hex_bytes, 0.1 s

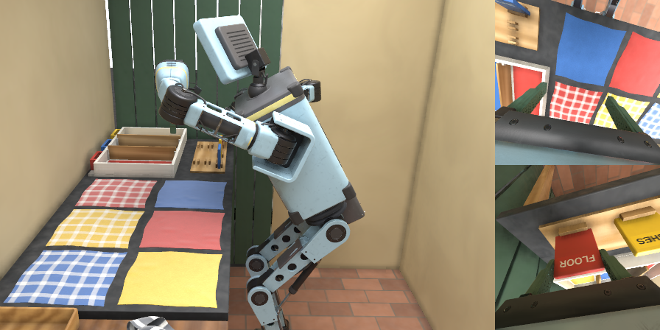R -107 678 2198, -54 84 -1, 1 0 -100, 79. L -254 503 1679, 0 100 0, 2 0 -100, 110. Base. Camera 1569, 1 36 93, 100 -3 0

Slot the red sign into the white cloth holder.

7BB7F97928008008005EF800800800800800800000800800800
